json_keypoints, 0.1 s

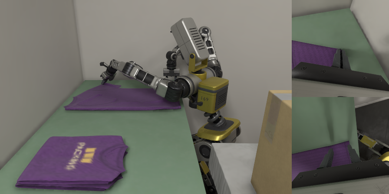R 290 -75 831, -1 0 -100, -76 -64 0, 45. L 735 184 817, 64 9 -77, 14 -99 0, 4. Base. Camera -639 1148 1371, 64 -67 -38, -73 -69 -2
{"right": {"points": [290.4, -75.3, 950.8, 314.5, -54.2, 830.7, 264.8, -96.1, 831.0]}, "left": {"points": [658.5, 173.3, 909.4, 736.5, 172.6, 817.4, 733.2, 195.9, 817.4]}, "base": [0.0, 0.0, 0.000]}

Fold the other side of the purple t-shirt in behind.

{"right": {"points": [294.0, -73.5, 947.4, 317.8, -52.4, 827.3, 268.1, -94.3, 827.6]}, "left": {"points": [659.6, 173.5, 900.8, 735.9, 174.0, 807.5, 732.9, 195.2, 807.6]}, "base": [0.2, -0.1, 0.000]}
